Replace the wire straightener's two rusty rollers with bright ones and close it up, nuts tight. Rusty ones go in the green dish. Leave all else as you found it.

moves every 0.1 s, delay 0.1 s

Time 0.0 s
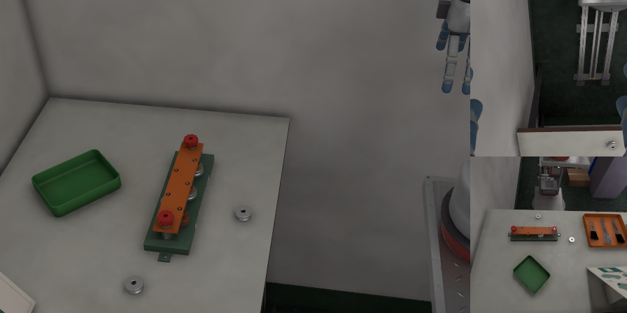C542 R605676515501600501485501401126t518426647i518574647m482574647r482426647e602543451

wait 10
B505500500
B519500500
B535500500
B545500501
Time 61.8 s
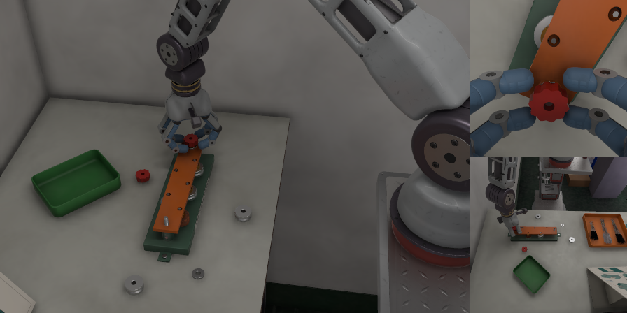C542 R472726514501600500402501479022t518481631i518519631m482519631r482481631e513586480

R500500500500562500500
R500500500500562499500
R500500500500562499500
R500500500500562499500
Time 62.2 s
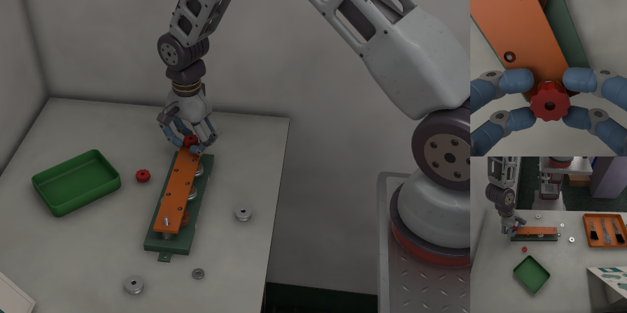C542 R472726514500600500430501571022t518481631i518519630m482519631r482481631e513586480

R500500500500562500500
R500500500501562500500
R500500500501562499500
R500500500500562499500
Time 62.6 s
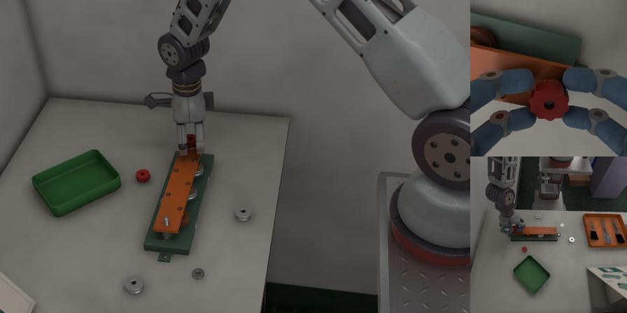C542 R472726514500600500511500599022t518481631i518519630m482519631r482481631e513585480

R500500500500562500500
R500500500500562500500
R500500500500562500500
R500500500500562499500
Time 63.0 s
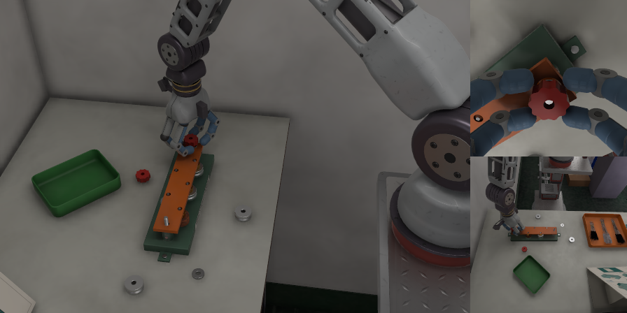C542 R472726514500600500577500564022t518481631i518519630m482519631r482481631e514585480

R500500500500562499500
R500500500500562499500
R500500500500558500500
R500500500501538500500
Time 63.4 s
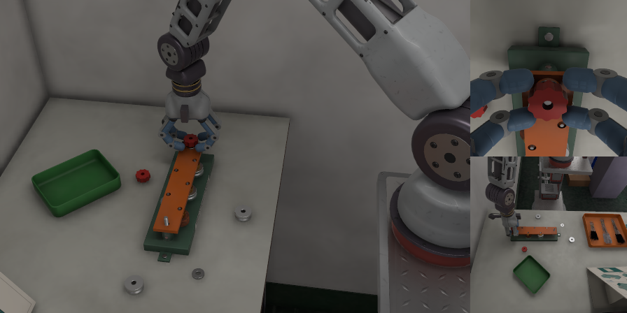C542 R472726514500600500596500472022t518481631i518519630m482519631r482481631e514585480

hold
hold
hold
R500500500499499500500t500502500i500497500m500496500r500503500
R500500500499498500500t500503500i500495500m500495500r500505500
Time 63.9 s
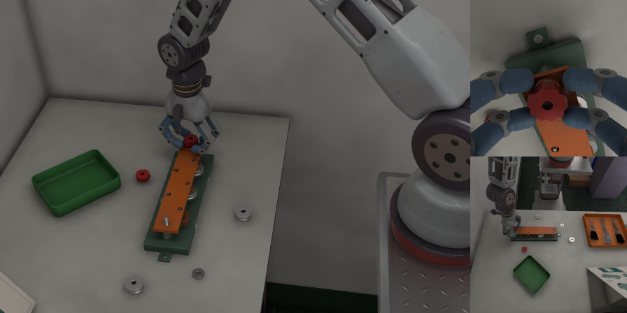C542 R472726514500600501591500459022t518481631i518519630m482519631r482481631e514585480

Rt500504500m500495500r500505500
R500500500500498500500t500504500i500495500m500495500r500505500
R500500500500497500500t500503500i500495500m500495500r500505500
R500500500500493500500t500503500i500495500m500495500r500505500
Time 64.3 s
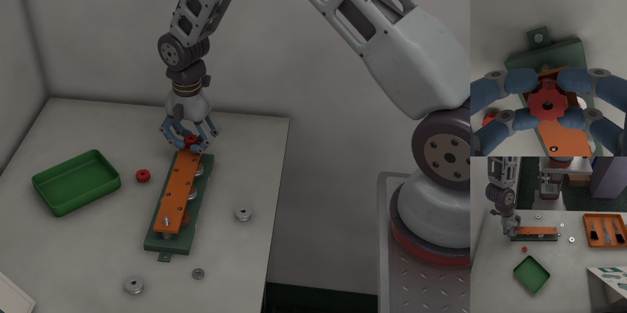C542 R472726514500600500592500462012t518486631i518514631m482513631r482486631e514585480

R500500500500474500500t500499499i500499499m500499499r500501499
R500500500500452500500t500501498i500496497m500496497r500504497
R500500500500441500500t500504497i500492495m500492495r500508495
R500499500500438501500t500506497i500490494m500490494r500510494
